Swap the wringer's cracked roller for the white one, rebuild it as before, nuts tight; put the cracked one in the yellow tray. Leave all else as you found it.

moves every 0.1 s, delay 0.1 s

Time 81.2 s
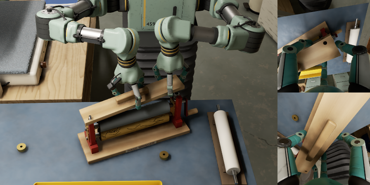C543 R493738504508600504458500591084t500441647i537523647m458525646e425684533 L528734515508600504591491541071t500542646i538480646m460479646e590690528

Ri496496500
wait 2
Rt500508500i495494498m507496499 Li478506495m523506495
Rt500515499i487490496m515491498
Rt500521498i480486493m521487495
Ri482485494m516489497
Rt500523498i486484495m511487497
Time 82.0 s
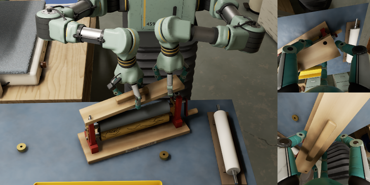C543 R493738504508600504458500591073t500444646i529523646m467523646e425684533 L528734515508600504591491541071t500542646i538480646m460479646e590690528

Rt500521498i492483496m506487498
Ri494482496m504486498
hold
Ri495481496m503485497
R501497501 L499498501t500488498i477505495m523505495
R501494501499500502500i496480496m502485497 L500496501499500502500
R501491501498500504500 L500495501498500503500
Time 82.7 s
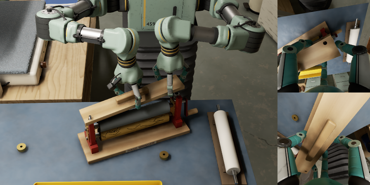C543 R493738504508600504458500591068t500443646i525521645m471522645e425684533 L528734515508600504591491541071t500542646i538480646m460479646e590690528

R502488501497500505500 L501494501498500505500
R502486501497500505500i497481496m500486498 L501494502498500505500
R502485501497500504500 L500494502497500505500
R501485502498500504500m499485498 L500493502497500504500
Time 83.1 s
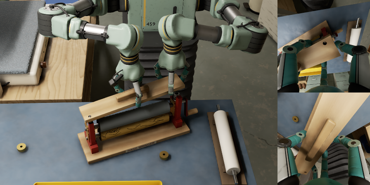C543 R493735504503600501459500591068t500443646i526520645m472521645e428681533 L528733515503600502591496541071t500541646i538479646m460478646e592691528

R501482501 L499488501498500503500
R501482501 L500486501
hold
R502493503 L500494502
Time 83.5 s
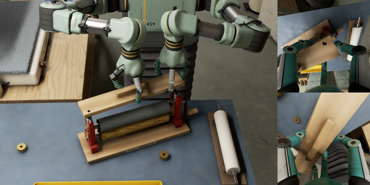C543 R493730504500600500459500591068t500442646i526519645m472520645e429676534 L528729515500600500591500542071t500541646i538478646m460478646e594690528

Rm498485498
hold
Lt500490498i477507494m524505495
Rt500529496i491479493m503481496 Lt500494499i486504498m514504498
Rt500531496i489478492m505480495 Lt500499500i497501500m503501500
Rm504480496 Lt500501500i501499500m499499500
Ri491478493m503480496 Lt500502500i502498500m498498500
Lt500503500i503498500m498498500
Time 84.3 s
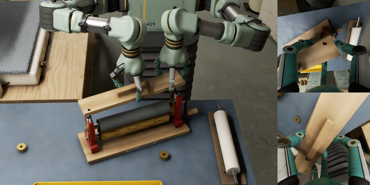C543 R493729504500600500458500591067t500441646i526519645m472519645e430675534 L528729515500600500591500542074t500543646i539478647m458478647e594689529

Lt500507500i505496500m496496500
Lt500511500i507496500m493494500
Lm493494500
Lt500504500m497497500
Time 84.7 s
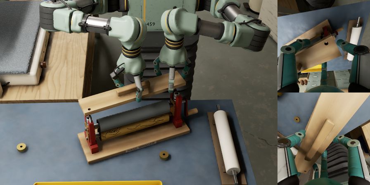C543 R493729504500600500458500591067t500441646i525518645m471518645e430675534 L528729515500600500591500542086t500550646i544475647m454475647e594689529

Lm502500500
L501495502
L501488502
L501480502m501501500
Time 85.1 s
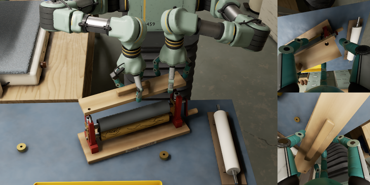C543 R493729504500600500458500591067t500441646i524518645m471518645e430675534 L528728515500600500591500542093t500554646i547473647m452472647e594689529

L500477501
R497497501 L500479502
R489496502
R476496502499499500500 L501493502
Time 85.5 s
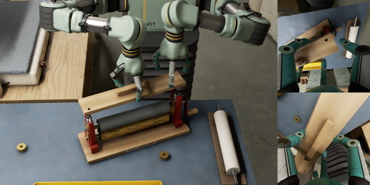C543 R493729504500600500458500591067t500441646i524518645m471518645e430675534 L528721515500600500591500542092t500554646i547473647m453473647e593684529

R462498503499498500500
R450499503500497500500
R441500503500497500500
R437500504500496500500 L501500501t500494500i494503500m506503500
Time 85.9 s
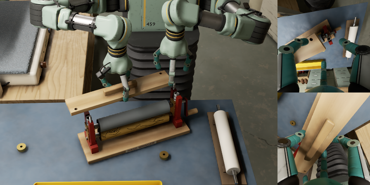C543 R480729504500600500456500590067t500441646i524518645m471518645e421676539 L528721515500600500591500542092t500554646i547473647m453473647e593683530

R436501504 L505502498501501498500t500488500i489506500m510506500
R436504504500496501500 L509504496502502496500t500488500m510506500
R438509504500497501500 L511504495503503495500t500498500i497502500m503502500
R440515503500496501500 L510504496502503495500t500492499i489507498m511507498
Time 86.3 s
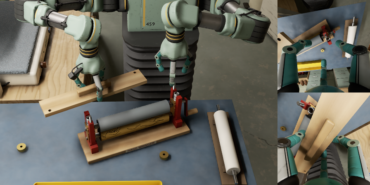C543 R457730505500600500453500588067t500441646i524518645m471518645e406678550 L529722514503600501592497540071t500543647i538478647m462478647e593682530

R442523504 L507502498t500499500i499501500m501501500
R444528503499497500500 Lt500490499i489506498m512506498
R445531504499497500500 Lt500500501i502499501m499499501
R446532503499497500500
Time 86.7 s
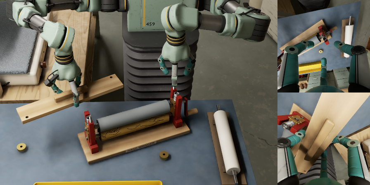C543 R437739506500600500449500586067t500441646i524518645m471518645e395683560 L531723513506600503592493538058t500538646i531482646m468482646e593681530

R446532503500497501500
R446532503500497501500 Lt500502500
R446532503499497501500 Li501499500
R446532504499497501500
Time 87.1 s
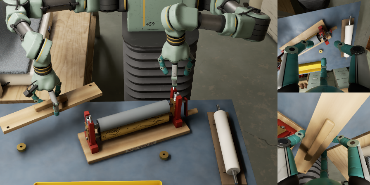C543 R417751506500600500446500584067t500441646i524518645m471518645e387691569 L531723513506600502592493538064t500540647i534480647m466480647e593681530

R446532504499497501500
R445532504500497500500
R445532503499497500500m503482496
R446531503499497500500
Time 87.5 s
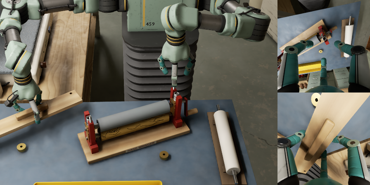C543 R398763507500600500443500582067t500441646i524518645m471518645e383697576 L531723513506600502592493538064t500541647i535480647m466480647e594681530

R449530503499497501500
R456527503
R470525503
R483522502
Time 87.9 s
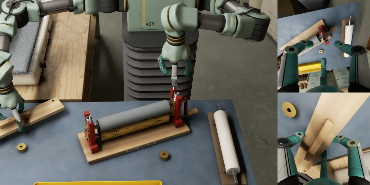C543 R381774507500600499441500580067t500441646i524518645m471518645e382701578 L531723513506600502592493538064t500541647i535480647m466480647e594681530

R494519501
R499513501
R502507501
hold
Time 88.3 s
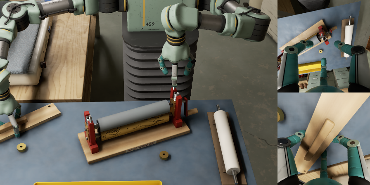C543 R378782507499600499441500580067t500441646i524518645m470518645e383704577 L531723513506600502592493538064t500541647i535480647m466480647e594681530

hold
R501499501500499500500t500527497i491485495m503485497
Rt500511500i496494498m502495499
Rt500499500i501500500m499500500
R501498502t500498500i503500500m499501500
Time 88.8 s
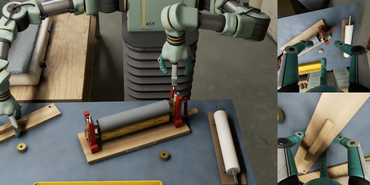C543 R378782507499600499440500580067t500440646i523519645m470518645e383704576 L531723513506600502592493538064t500541647i535480647m466480647e594681530

Rt500497500i504501500m497501500
Rt500497500i505501500m495502500
Rt500492500i518508501m482509501
Rt500484499i529513501m469517500
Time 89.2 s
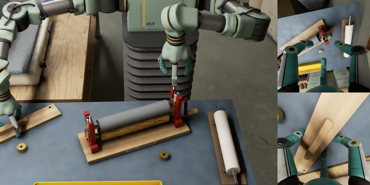C543 R378782507499600500440500580074t500436646i527520645m469519645e383704576 L531723513506600502592493538064t500541647i535480647m466480647e594681530

Rt500489500i526512501m467518499
Rt500497500m471516496
Rt500505501i507503500m489506498
Rt500507501m504498501
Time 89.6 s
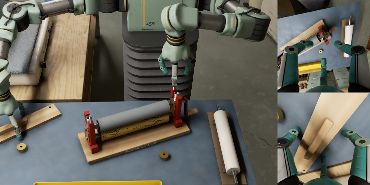C543 R378782507499600499440500580126t500423646i554532647m436537645e383704576 L531723513506600502592493538064t500541647i535480647m466480647e594681530

Rt500507501i502500500m510494503 Lt500497500i498501500m503502500
R501490501t500506500 L501503502t500497499i497502499m504502499
R502480501i499499500 L501509502t500490498i488507497m512507497
R506465500499503500500t500510500i491495500m510495501 L502513502t500499500i499501500m501501500
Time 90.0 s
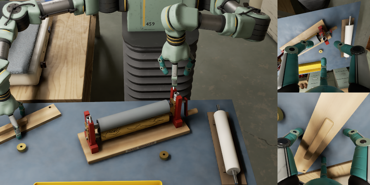C543 R378782507499600499440500580119t500432647i557533647m440534646e383704576 L531723513506600502592493538061t500539647i534481647m468481647e594681530

R512456499500507500500i490494500m511494500e501484499 L502513502t500492498i490506497m510506497e499515496
R525452495499516500500t500508500i490494500m510494500e503481494 L502509502t500502501i503498501m496498501
R539455491500524500500t500506500i490494500m510494500e506483489 Lt500501501
R549458487499531500500t500505500i490494500m510494500e509484482 Li505497502
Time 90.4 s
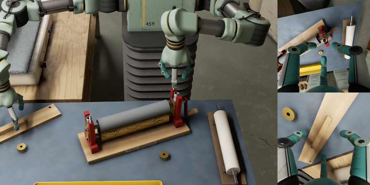C543 R381769506499600499446501584098t500441647i548528647m451528647e382699578 L531727514506600502592493538045t500532645i526485645m475486645e594685529

R553460486499533500500t500506500i490494500m510494500
R553460486499534500500t500507500i490494500m510494500 L501499501
R554460487499533499500t500508500i495497500m510494500
R553460487499533499500t500511500i495498500m504498500
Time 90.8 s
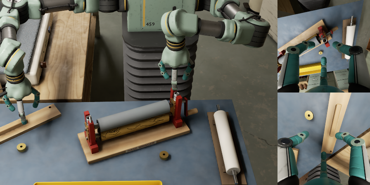C543 R398755502498600498481502598076t500448647i537521647m462522647e385694573 L531728514506600502592493538055t500536647i531482646m470483646e594686529

R553460486499533499500t500512500i496498500m505498500
R554461486499534500500t500502499i496498499m503498499
R554461486499534500500t500509498i485491496m516491496
R555463486499534500500t500504500i499499500m501499500
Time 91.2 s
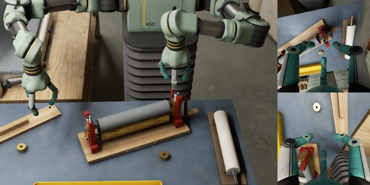C543 R416742496498600497520503598060t500460647i532518647m468519647e391688564 L531728514507600502592493538055t500536647i531482646m470483646e594686529

R556465485498535500500t500510499i492495498m508495498
R559474485498537500500t500501501i506504502m494504502
R561482484498539500500i505503501
R561490484499538500500
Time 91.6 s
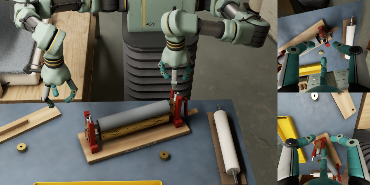C543 R435730491496600496558505581044t500467646i525514645m475514645e401682553 L531728514507600502592493538055t500536647i531482646m470483646e594686529

R558494485499536501500
R548496488499530501500
R537497491499523501500m499500500
R522497496499514500500
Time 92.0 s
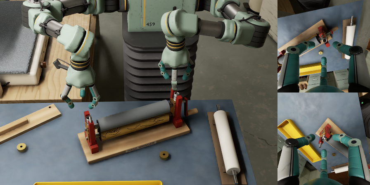C543 R455728485494600497587507550054t500465647i531518646m470518647e414680542 L531728513506600502592493538055t500536647i531482646m470483646e594686529

R511498499
hold
hold
R501499501500500500500
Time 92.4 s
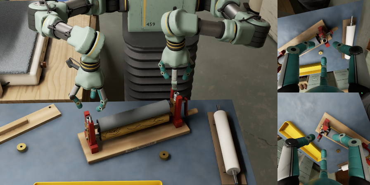C543 R460728484493600497592507538055t500465647i531518646m469518647e418680539 L531728514506600502592493538055t500536647i531482646m470483646e594686529

hold
hold
R501498502 L502499501
L502499501
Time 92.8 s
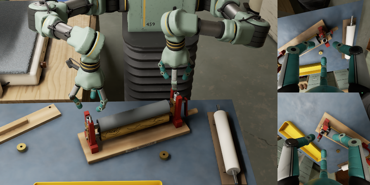C543 R460728484493600497592507538055t500465647i531518646m469518647e419680539 L531728514506600502592493538055t500536647i531482646m470483646e594686529

hold
hold
R501508501 L501509501
R500519500 L501520501
R500535501 L501535501
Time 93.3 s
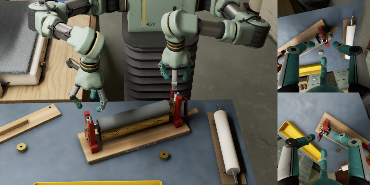C543 R460729484493600497592507538055t500465647i531518646m469518647e418680539 L532729513506600502592493538055t500536647i531482646m470483646e594686529

R501544501 L501544501
R502547502 L501547502
R502543502t500501500i499500500m501499500 L501544502t500499500i499500500
R501535502i499499500 L501535502t500495499i495503499m505503499
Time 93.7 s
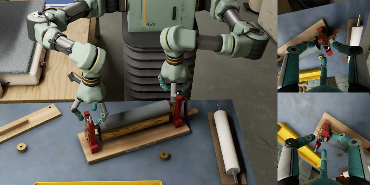C543 R460744484493600498592507538055t500465647i531518646m469518647e417689538 L532744513507600503592493538055t500536647i531482646m470483646e595697528

R501526502m501500500 L501526502t500499500i499501500m501500500
R501515502 L501515502
Lm498499501
hold
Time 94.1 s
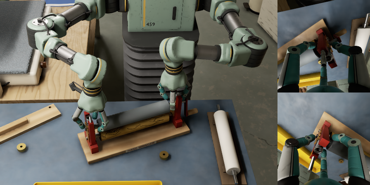C543 R460753484493600497592507538053t500466646i530517646m470517647e415696537 L532753514507600502592493538051t500534647i529483646m471483646e595705528

Rt500504500i497498500m504497500 Lt500496500i497502500m503502500
Rt500505500i496498500 Lt500495500i496502500m504503500
Ri496498500m505497500 Lt500495500m504503500
Rt500505500i496498500m505497500 Lt500495500i496502500m504502500
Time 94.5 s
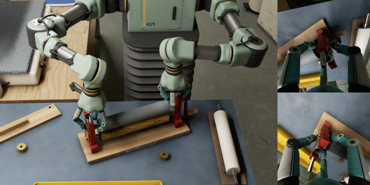C543 R460753484493600497592507538046t500469647i527516646m473515647e415696537 L532753514507600502592493538045t500530647i527485646m473485647e596705528

Rt500499500i496498500m505497500 Lt500495500i496502500m504502500
Ri496498500m505497500 Lt500495500i496502500m505502500
Rt500498500i496498500m505497500 Lt500501500i496502500m504502500
Ri496498500m505497500 Li496502500m504502500
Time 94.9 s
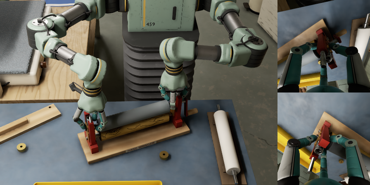C543 R460753484493600497592507538039t500469647i523513646m479512647e415696537 L532753514507600502592493538036t500526647i523487646m478487647e596705528

R501499501i496498500m505497500 Li496502500m504503500
Ri496498500m505497500 Lt500495499i498502499m503502499
Ri496497500m505497500 Lt500491498i495503497m506504497
Ri496497500m505497500 Lt500489497i493505496m508505496
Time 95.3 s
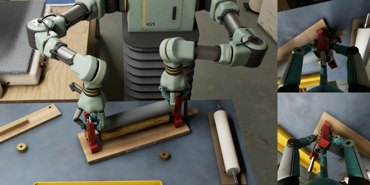C543 R460753484493600497592507538032t500469647i519511646m484509647e415696537 L532753513507600502592493538032t500527647i519488646m481488647e596705528

Ri496497500m501500499
Ri496497500 Lt500490497i494505498m507506497
Ri496497500 Li495505498m505506497
Ri495497500m499500500 Li496505498
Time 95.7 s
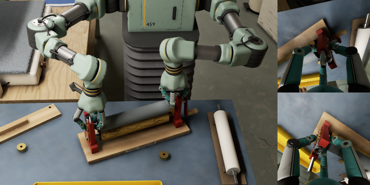C543 R460753484493600497592507538027t500468647i515509647m486509646e415696537 L532753514507600502592493538026t500526647i515488645m485488645e596705528

Ri495497500
Ri495496499
Rt500504499i496497498m503498499
Rt500507498i492495495m507496497
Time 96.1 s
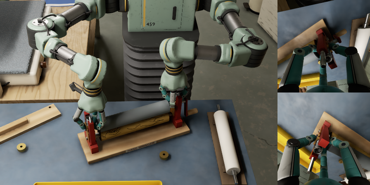C543 R460753484493600497592507538026t500468647i512508648m485509647e415696537 L532753514507600502592493538026t500526647i515488645m486489645e596705528

Rt500509497i490493493m509494495
Rm507495496
Rt500509498i490492494 L501499501
Rt500506498i493494496m503497498
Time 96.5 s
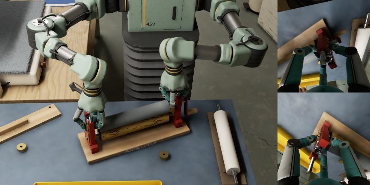C543 R460753484493600498592507538022t500470646i511507647m489507645e415696537 L532753514507600502592493538026t500526647i515488645m486489645e596705528

hold
Rt500506498
R501497501 L501497501
R502489501 L501488501
R502478501 L502476501
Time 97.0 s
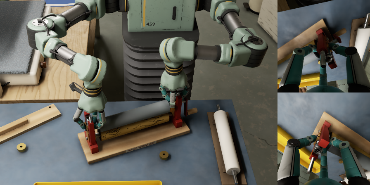C543 R460753484493600498592507538022t500470646i511508647m489508645e415696537 L532753514507600502592493538026t500526647i515488645m486489645e596705528

R502462502 L502459501
R501451502t500507498i495495497m504496498 L502447500
R499442501t500508498i495494496m505496498 L503442493
R494443498i494494496 L505447481
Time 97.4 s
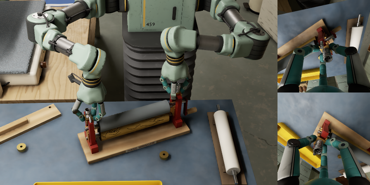C543 R460741484494600497592507538019t500470647i507507646m490507645e416690538 L532740513506600502592493538025t500526647i515488645m486488644e595697528

R479464491t500509497i495493496m504496497 L508468464
R464493485m503496498 L510494451
R459525483 L511522449
R465544486i496493497 L510542454
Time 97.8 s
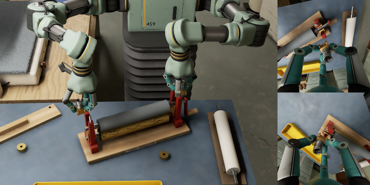C543 R452731480494600497592507538017t500470647i506507645m492507644e417681539 L535731501506600503592493538025t500525647i515488645m486489644e593685529

R474555490 L509553460
R480558493 L509556463
R483559494 L509557466
R484559495 L509558469
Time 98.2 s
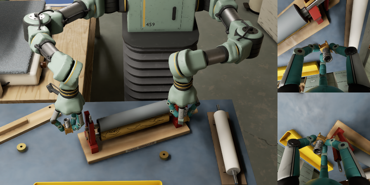C543 R442750476494600498592507538018t500470647i506507645m492507644e413692540 L537748486506600503592493538025t500525647i515488645m486488644e590695527

R485558495i497493497m502495498 L507560475
R487555496 L505559481
R491546497 L503551488
R496535499 L502541494
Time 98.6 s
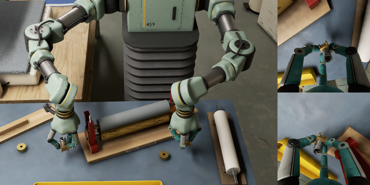C543 R437771474494600498592507538018t500470647i506507645m491507644e411704540 L539769477506600503592493538025t500525647i515488645m486489644e586707526

R499524501 L502529499
R501517502i498492497m502495498 L502520501
R501509502 L501511502500500500500
hold
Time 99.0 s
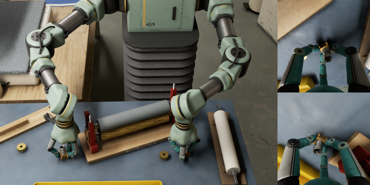C543 R436780473493600498592507538018t500469647i506506645m491506644e412710540 L540780475506600503592493538025t500525647i515488645m486489644e584715526

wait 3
Rt500507498i498495498m501496499 Lt500493498i498504499m502504499
Rt500502499i499498499m500499499 Lt500498499i499501499m501501499
Rt500499500i501500500m499500500 Lt500501500i501500500m499500500
Rt500498500i502501500m498501500 Lt500502500i502499500m498499500
Rt500497500i503502500m497502500 Lt500503500i503498500m497499500
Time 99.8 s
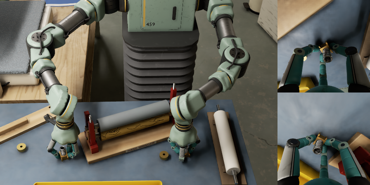C543 R436781473493600497592507538020t500468647i507507645m491507644e412711539 L540781475507600503592493538027t500527647i515488644m486488644e583716526

Rt500496500i504502500m496502500 Lt500504500i504498500m496498500
Rt500490500i520510501m482509502 Lt500508499i511495501m488495501
Rt500494500i520509501 Lt500506500i511496502m488496502
Rt500498500m485507502 Li510497502m490497502
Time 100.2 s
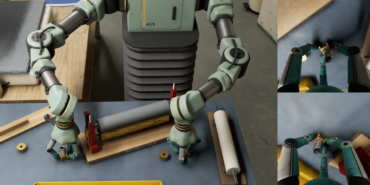C543 R436781473493600497592507538038t500461647i517512646m482512645e412711539 L539781475507600503592493538041t500533647i521485645m479485645e583716526

Rt500504500i509503501m492504501 Lt500500499m494499501
R501497502t500506500 L502497501t500499499
R501489502 L502489501i502500500
R501477502t500498500i505503500m495503500 L502478501t500501500i502499500m498499500
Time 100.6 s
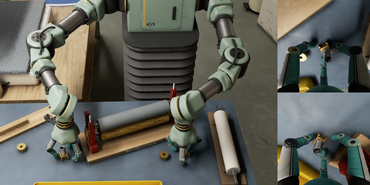C543 R436780473493600497592507538053t500464647i529517647m471517647e412711539 L540781475507600503592493538052t500534646i529483647m471483646e583716526

R502461501t500488500i512507500m488507500 L501463502
R503449502500499500500t500479500i519511500m481511500 L501452502
R507440504500496500500t500480500i518511500m482510500 L501446502i501500500
R511436506500493500500m487507500 L502447502e494471498
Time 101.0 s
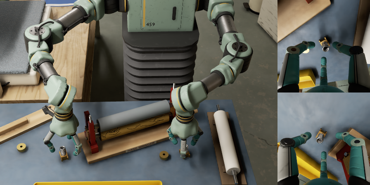C543 R437768473494600497592507539083t500450647i542524647m458525647e411705540 L540768475507600503592493538055t500535646i530482647m469482646e584710526

R515434508500490500500 L502456502
R516434508501489500500 L501466502
R518435508501488499500 L501480502
R521438510501486499500
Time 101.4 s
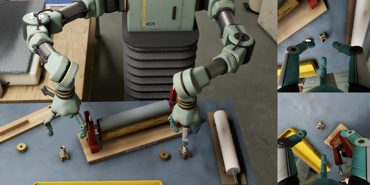C543 R441746476494600497587507549102t500441647i551530647m449529647e411692541 L540754475506600503592493538055t500535646i531482647m469482646e584700526

R532451515501478499500
R544466521501468499500
R554483525501461499500
R559493527502457499500 L501499501
